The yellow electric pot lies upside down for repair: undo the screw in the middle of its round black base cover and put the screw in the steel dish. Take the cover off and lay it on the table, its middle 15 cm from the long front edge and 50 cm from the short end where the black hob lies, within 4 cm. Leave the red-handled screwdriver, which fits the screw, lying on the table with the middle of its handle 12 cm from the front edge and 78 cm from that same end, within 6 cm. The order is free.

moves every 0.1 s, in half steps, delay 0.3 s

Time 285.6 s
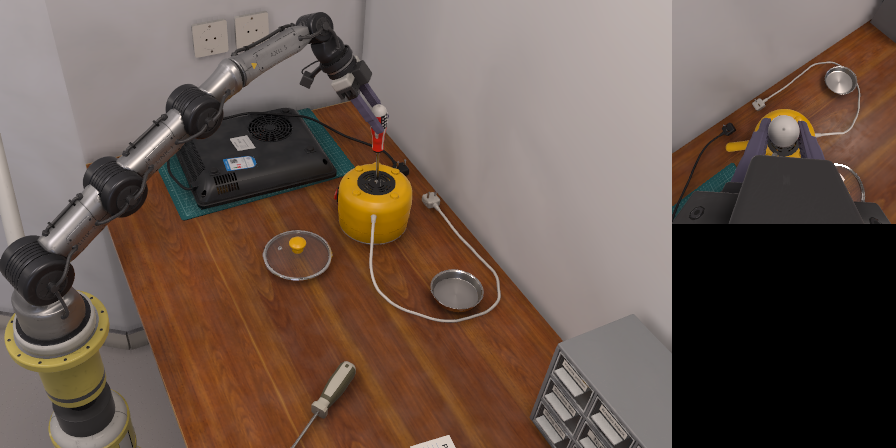C543 R530724566558581491473509404033e443687521

hold
R503502503499478499500
R502504504499456499500
R499504504499444499500
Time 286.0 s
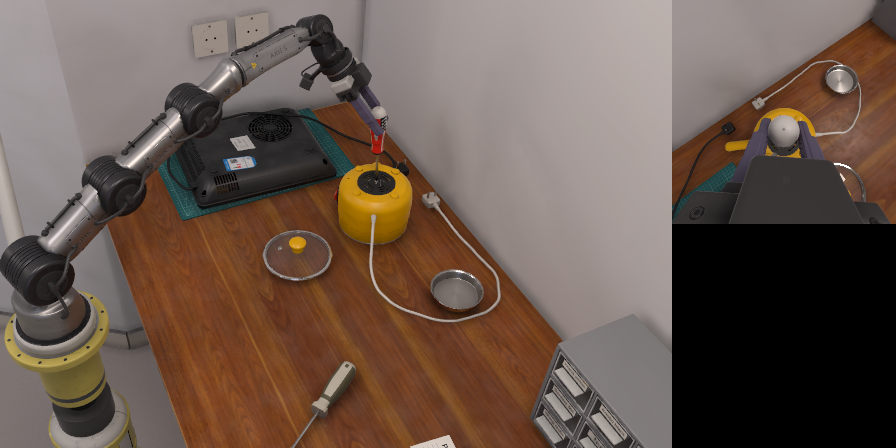C543 R530725567558581491473509404033e443686521

R496506504497436497500
R496506504497432497500
R497506503496432499500
R497506503496434499500
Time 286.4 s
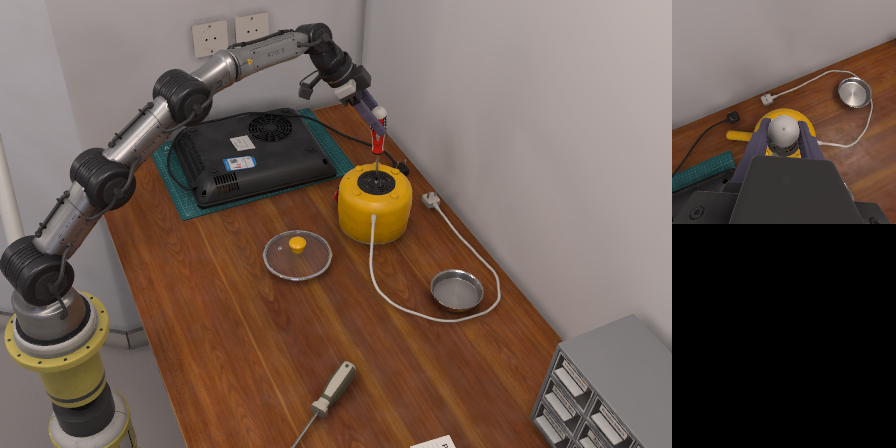C543 R530725567559581507500508400033e440674514

R497506503496434499500
R496506504494434500500
R495506503493430499500
R495506503494428497500
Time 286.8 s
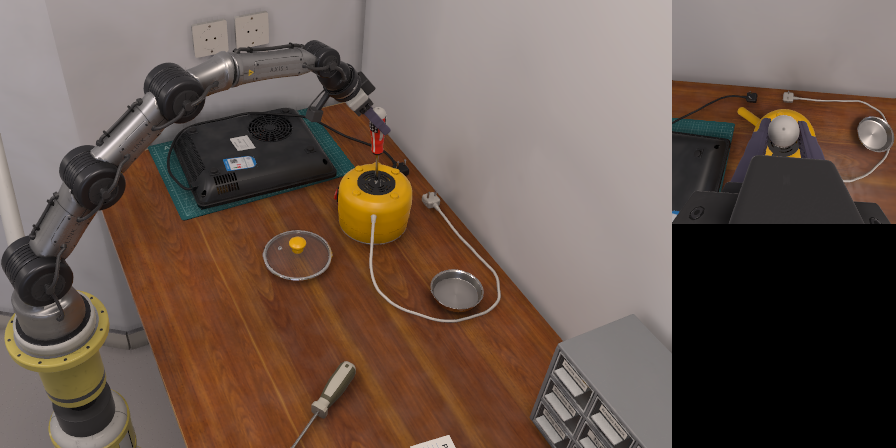C543 R530725568550579534549506413033e440666503

R496506502494430497500
R496506502494434497500
R497504500496452499500
R499502499499478499500
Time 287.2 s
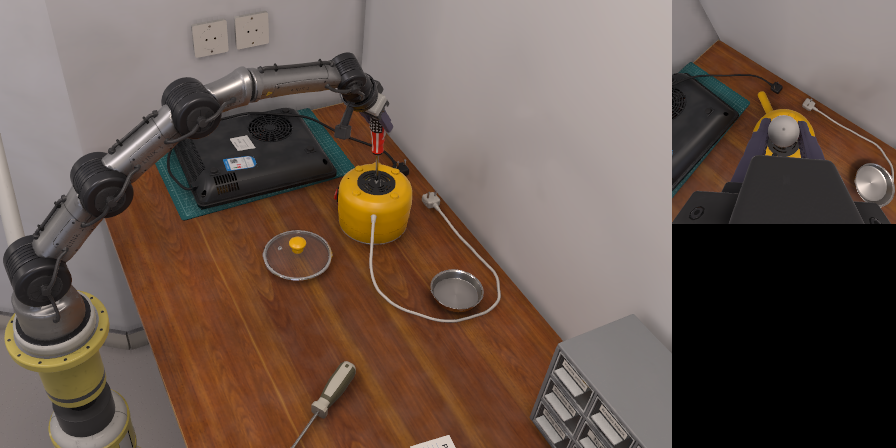C543 R529725569529580553586503449033e448671499

R499496499
R499488499
R501484501497516500500
R503490503501540501500
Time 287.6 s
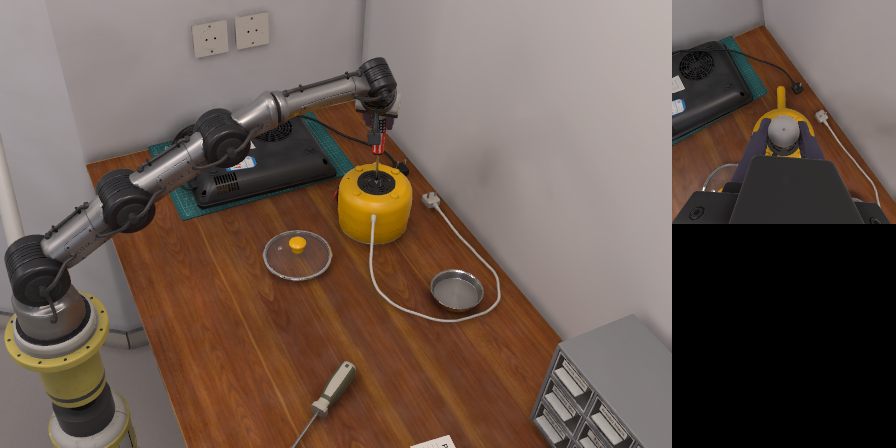C543 R528725569510580559598502481033e458684499

R504494501501556501500
R504496498501564501500
R504498498503570503500
R503498497503570503500
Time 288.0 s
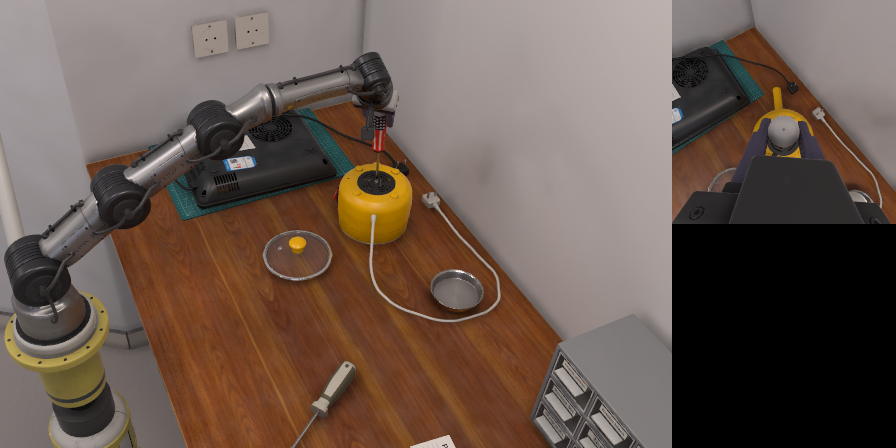C543 R529724569518581557594502467033e453678499

R503498497501568501500
R503500497503568503500
R504500496504570501500
R503498494503574503500
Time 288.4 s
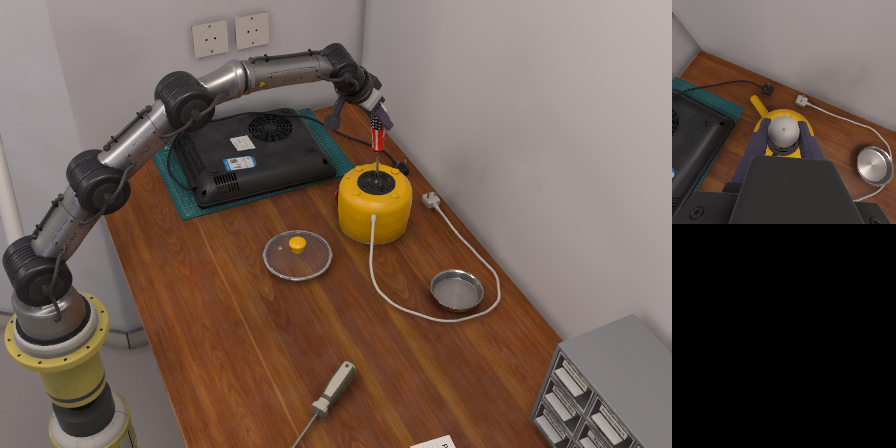C543 R530723568542580542567505426033e443667501

R503498494503570503500
R503500494503560500500
R501500496503552500500
R500500497501548501500
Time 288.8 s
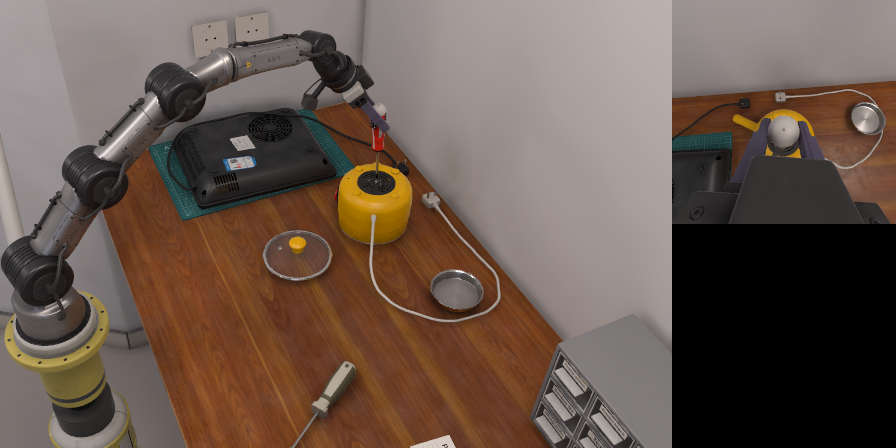C543 R530723568557581518520507402033e439669509

R500504497501534501500
R499508499501516501500
R500506500
R500506500
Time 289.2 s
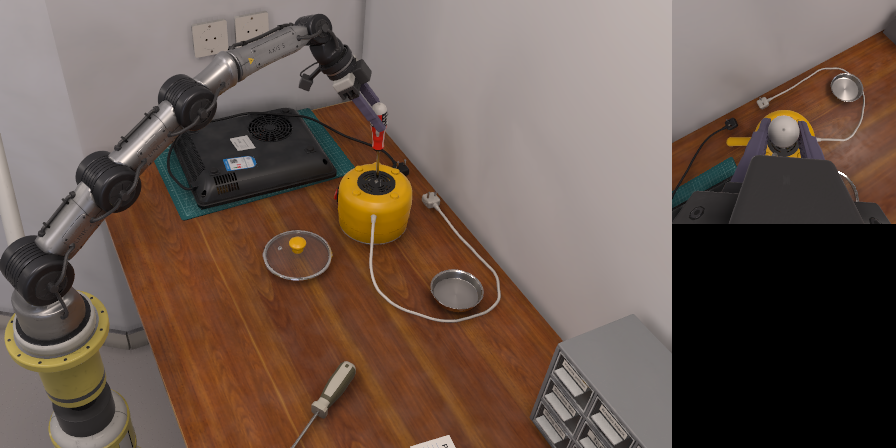C543 R530723567559581495479508403033e442683519

R500506500
R500506500
hold
R500502500
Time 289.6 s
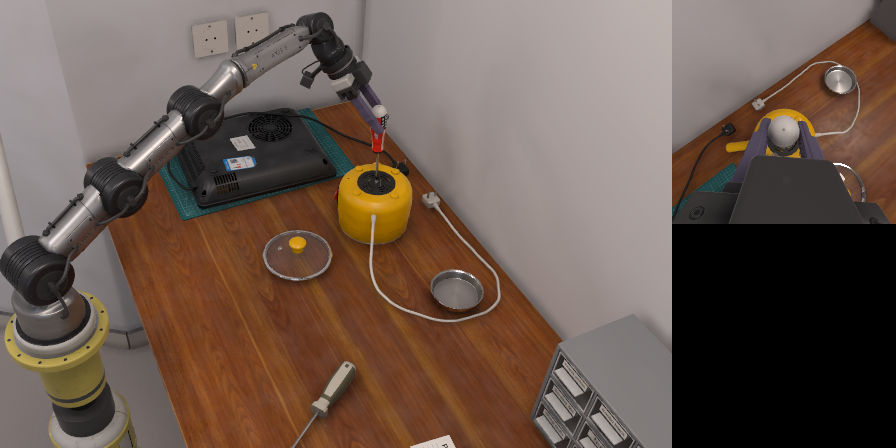C543 R530725566558581491472509404033e443688522

hold
hold
R502502504499478499500
R502504504497456497500
R500504503499446499500
